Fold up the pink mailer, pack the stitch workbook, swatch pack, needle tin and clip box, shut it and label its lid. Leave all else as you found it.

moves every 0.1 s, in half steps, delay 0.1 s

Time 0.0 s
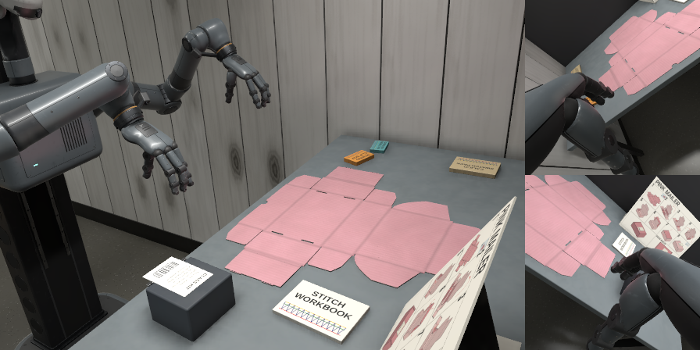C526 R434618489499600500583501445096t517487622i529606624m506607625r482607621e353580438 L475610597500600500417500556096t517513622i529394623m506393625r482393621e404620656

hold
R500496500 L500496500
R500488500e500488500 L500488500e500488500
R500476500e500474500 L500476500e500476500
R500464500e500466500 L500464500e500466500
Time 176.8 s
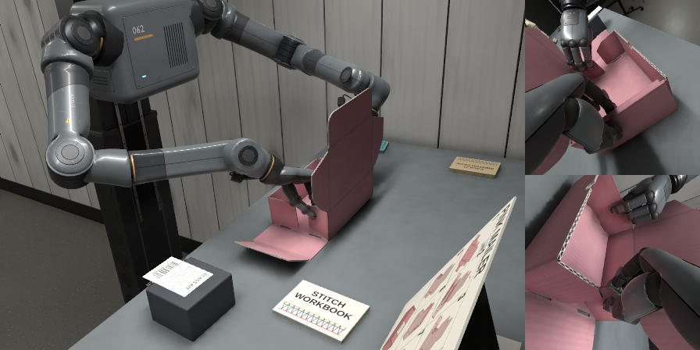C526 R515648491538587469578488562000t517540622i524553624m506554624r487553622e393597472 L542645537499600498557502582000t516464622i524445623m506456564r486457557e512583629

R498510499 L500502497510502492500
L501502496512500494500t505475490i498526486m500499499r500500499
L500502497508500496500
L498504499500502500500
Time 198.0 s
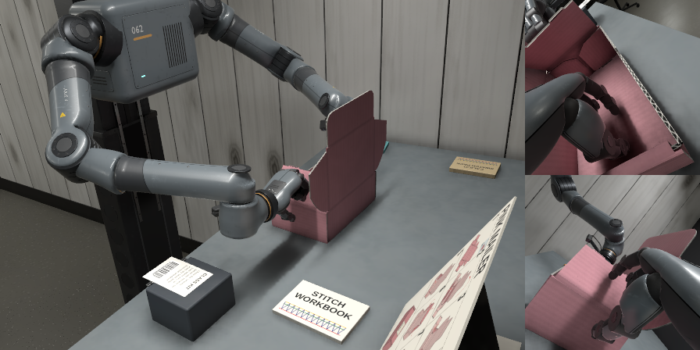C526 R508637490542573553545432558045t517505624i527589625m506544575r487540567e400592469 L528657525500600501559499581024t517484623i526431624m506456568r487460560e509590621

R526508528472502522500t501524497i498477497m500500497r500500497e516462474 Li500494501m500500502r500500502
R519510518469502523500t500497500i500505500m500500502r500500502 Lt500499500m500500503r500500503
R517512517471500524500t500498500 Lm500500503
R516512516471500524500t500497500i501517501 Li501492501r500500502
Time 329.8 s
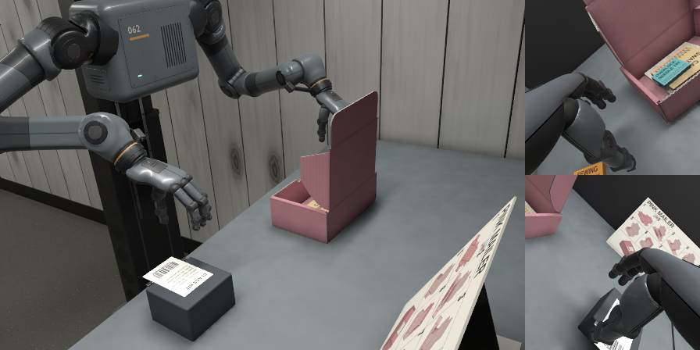C526 R448623453513599495592486464078t517499624i528594625m506594625r483594621e332575483 L540633566499599489430507571084t517504624i528404625m506403624r483403621e466608654

L559522576503510502500
L559522573503508502500
L551528563503506502500
L541536553503506502500
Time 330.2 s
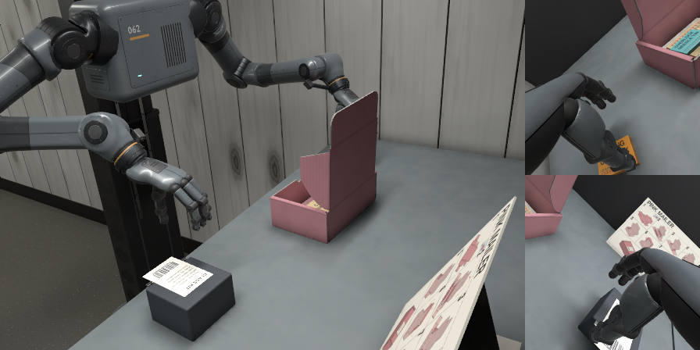C526 R448623453513599495592486464078t517499624i528594625m506594625r483594621e332575483 L554639584496600491435504576084t517504624i528404625m506403624r483403621e471601661

L526546533
L512552514500502500500
L502544504
L498530499
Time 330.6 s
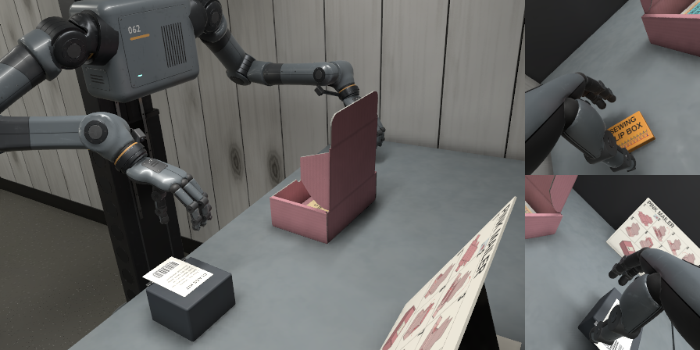C526 R448623453513599495592486464078t517499624i528594625m506594625r483594621e332575483 L559649590495600492437503578084t517504624i528404625m506403624r483403621e472601661

hold
L500504500
hold
hold
hold
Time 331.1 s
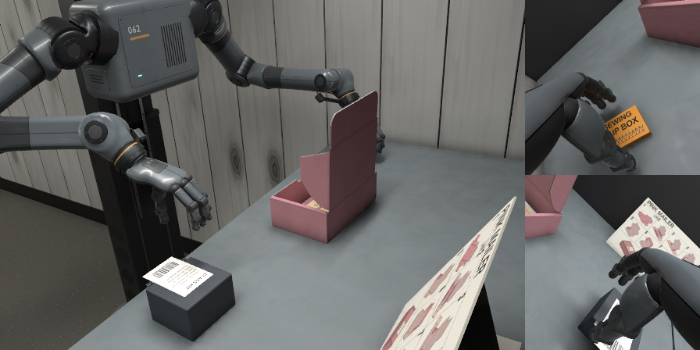C526 R448623453513599495592486464078t517499624i528594625m506594625r483594621e332575483 L559652590495600492437503578084t517504624i528404625m506403624r483403621e472602660

L497504500500502500500
L497508500
L497508500500504500500
L496508499
L497510500
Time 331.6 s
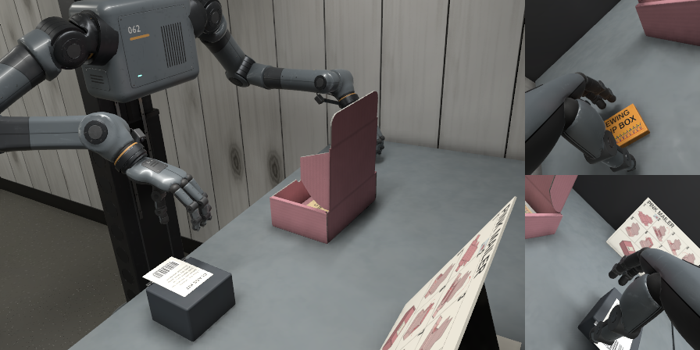C526 R448623453513599495592486464078t517499624i528594625m506594625r483594621e332575483 L558653590495600492439503579084t517504624i528404625m506403624r483403621e472602661

L500512500
L500510500
L500510500
L500510500
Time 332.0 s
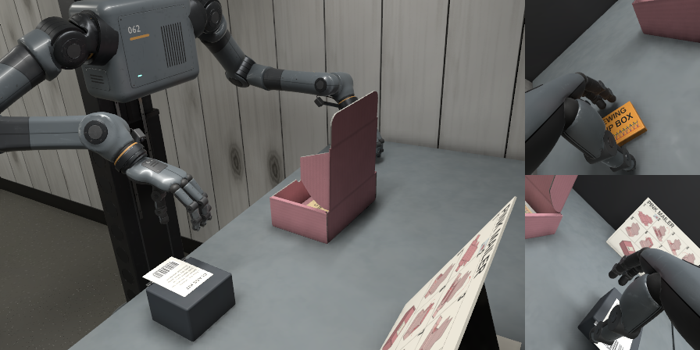C526 R448623453513599495592486464078t517499624i528594625m506594625r483594621e332575483 L558656590495600492439503579084t517504624i528404625m506403624r483403621e471602660

L500510500
L500510500
L500510500
L500500500
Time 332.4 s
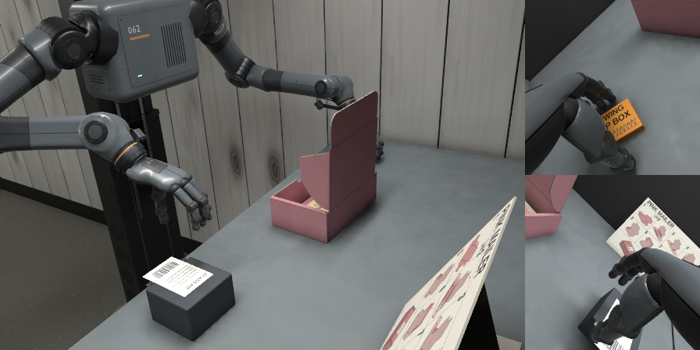C526 R448623453513599495592486464078t517499624i528594625m506594625r483594621e332575483 L558657590495600492439503579084t517504624i528404625m506403624r483403621e471602660

hold
hold
hold
hold
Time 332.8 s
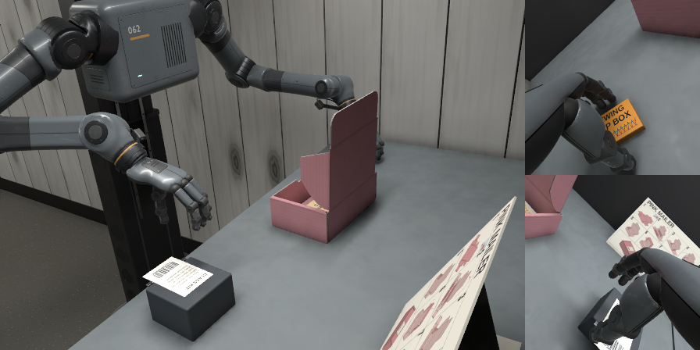C526 R448623453513599495592486464078t517499624i528594625m506594625r483594621e332575483 L558657590495600492439503579084t517504624i528404625m506403624r483403621e471602660

hold
L500498500
L500496500t500497500i500502500m500502500r500502500
Lt500494501
Lt500488501i500505500m500504500
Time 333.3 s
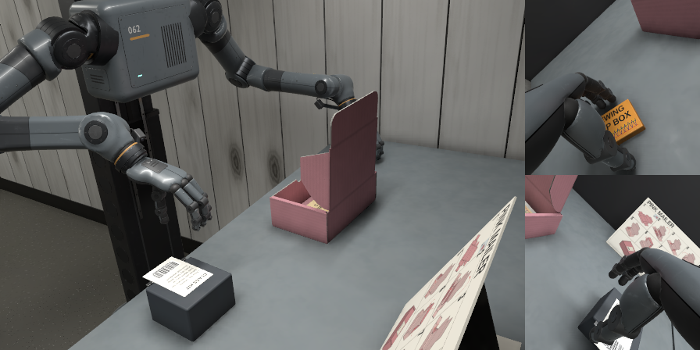C526 R448623453513599495592486464078t517499624i528594625m506594625r483594621e332575483 L558657590495600492439503579080t517501624i528405625m506404624r483404621e471602660

Lt500500499i500500499m500501500
Lt500498500i500501500m500502500r500503500
Lt500503499m500502500r500502500
Lt500499500i500504500m500503500r500502500
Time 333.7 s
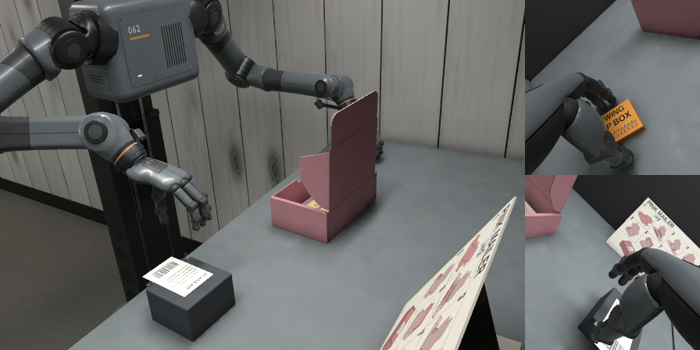C526 R448623453513599495592486464078t517499624i528594625m506594625r483594621e332575483 L558657590495600492439503579074t517498624i528407625m506407624r483407621e471602660

Li500502500m500501500r500504500
Lt500493500i500504500m500502500
Lt500499500i500501500m500501500
Lt500494500i500504500m500503500r500503500
Lt500500499i500502500
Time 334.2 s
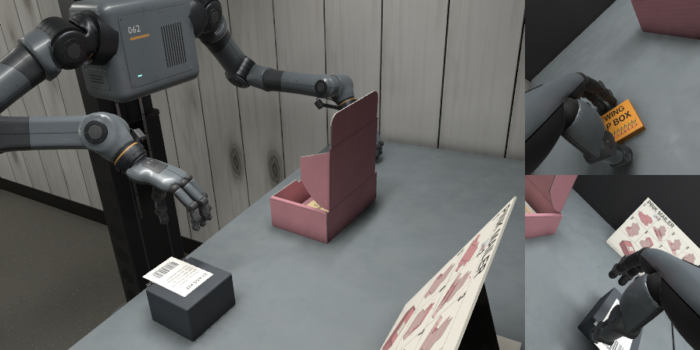C526 R448623453513599495592486464078t517499624i528594625m506594625r483594621e332575483 L558657590495600492439503579064t517492623i527413625m506411624r484412621e471602660

Lt500498500m500501500
Lt500492500i500505500m500503500
Lt500499500i500503500r500503500
Lt500498500i500501500m500501500
Lt500495500i500503500m500503500r500505500
Lt500499500i500502500m500505500
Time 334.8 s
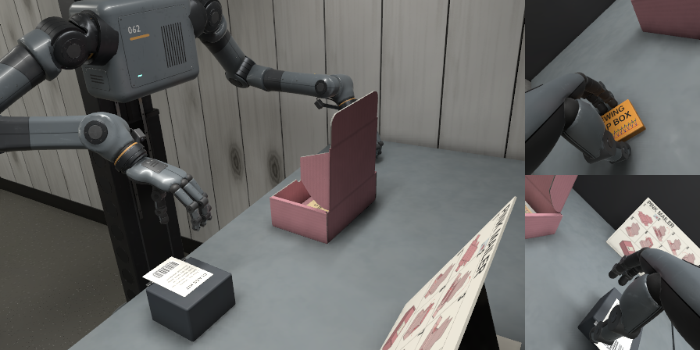C526 R448623453513599495592486464078t517499624i528594625m506594625r483594621e332575483 L558657590495600492439503579059t517489624i527416625m506413624r484414621e471602660

Lt500497500m500501500
Lt500492499i500506500m500503500
Lt500499500i500503500m500503500r500503500
Li500501500m500501500r500505500
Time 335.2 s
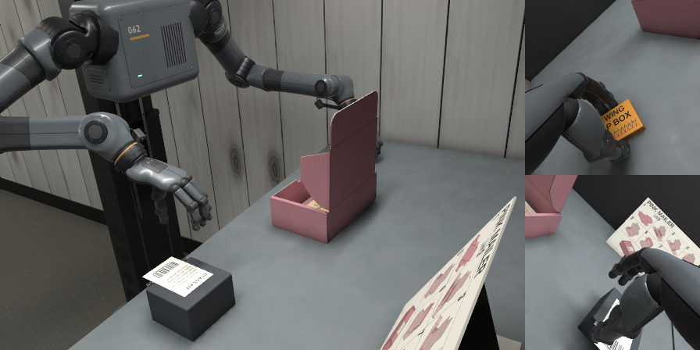C526 R448623453513599495592486464078t517499624i528594625m506594625r483594621e332575483 L558657590495600492439503579050t517484623i527419625m506416624r484418621e471602660

Lt501495500i500504500m500501500
Lt501487498i500506499m500502499r500501500
Lt501485498i499508499m500503499r500502500
Lt501484498i499509499m500505500r500503500
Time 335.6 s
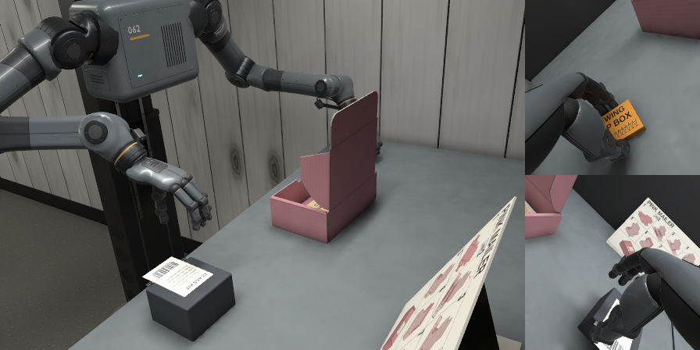C526 R448623453513599495592486464078t517499624i528594625m506594625r483594621e332575483 L558657590495600492439503579048t517484623i527420625m506418624r484420621e471602660

Li499511499m500505500
hold
hold
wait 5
L499496502
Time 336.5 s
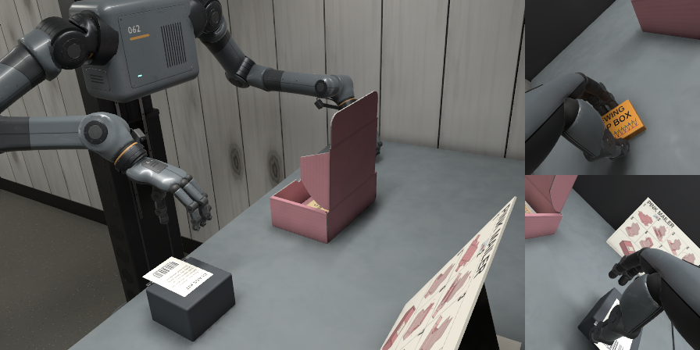C526 R448623453513599495592486464078t517499624i528594625m506594625r483594621e332575483 L558657590495600492439503579047t517484624i527421625m506420624r485421621e471602660

L499488502
L500476500
L501462498
L500448500
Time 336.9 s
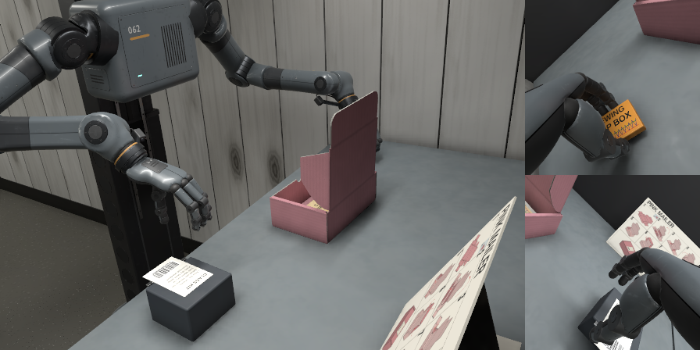C526 R448623453513599495592486464078t517499624i528594625m506594625r483594621e332575483 L558652590495600492439503579047t517484624i526421625m506420624r485421621e472601661

L497440498
L486440485
L474448472500498500500
L456458455498494499500
